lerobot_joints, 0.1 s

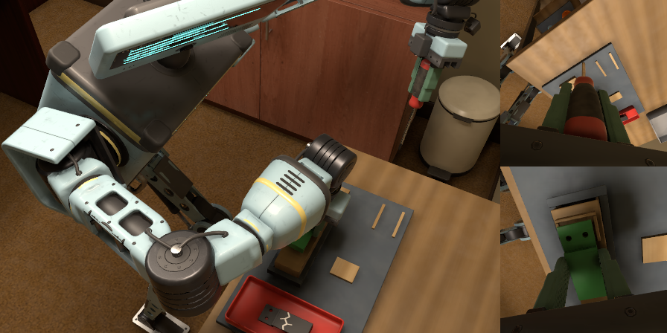R joints 133 23 -93 100 -74 91 -13, 464 -63 924, -11 -2 -99, 99 1 -11, 35. L joints 147 43 -92 78 -59 95 85, 563 229 1088, 0 -34 -94, 69 -68 25, 29. Torso joints 339. Base. Camera 652 -632 1821, -31 56 -77, 88 48 0
{"right_j1.pos": 132.8, "right_j2.pos": 22.6, "right_j3.pos": -93.4, "right_j4.pos": 100.0, "right_j5.pos": -74.0, "right_j6.pos": 91.4, "right_j7.pos": -13.5, "right_grip.pos": 32, "left_j1.pos": 146.8, "left_j2.pos": 42.7, "left_j3.pos": -92.4, "left_j4.pos": 78.5, "left_j5.pos": -58.6, "left_j6.pos": 95.0, "left_j7.pos": 84.9, "left_grip.pos": 26, "t1.pos": 339.2, "forward.pos": 0.0, "left.pos": 0.0, "turn_left.pos": 0.0}

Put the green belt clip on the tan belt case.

{"right_j1.pos": 132.6, "right_j2.pos": 22.6, "right_j3.pos": -93.5, "right_j4.pos": 99.8, "right_j5.pos": -74.2, "right_j6.pos": 91.3, "right_j7.pos": -13.7, "right_grip.pos": 0, "left_j1.pos": 146.8, "left_j2.pos": 42.7, "left_j3.pos": -92.4, "left_j4.pos": 78.4, "left_j5.pos": -58.5, "left_j6.pos": 95.0, "left_j7.pos": 84.9, "left_grip.pos": 0, "t1.pos": 339.3, "forward.pos": 0.0, "left.pos": 0.2, "turn_left.pos": 0.0}
